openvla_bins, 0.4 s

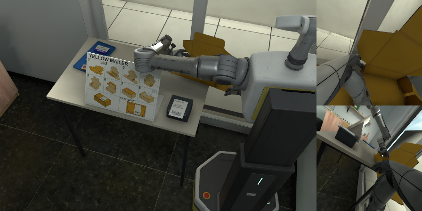R 451 -19 1638, -22 47 85, -81 -58 11, 104, tips 7 -28 125, 25 129 124, 7 129 124, -11 130 121. L 200 -265 1777, 77 61 18, -28 58 -76, 104, tips 6 40 114, 25 -143 112, 7 -112 136, -12 -143 108. Base. Camera 2090, -1 -61 -79

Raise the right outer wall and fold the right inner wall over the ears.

120 154 165 148 109 150 255 129 136 131 128 120 134 128 121 134 128 120 133 128 128 128 128 128 128 255 128 128 128 128 128 128 128 128 128 128 128 128 128 128 128
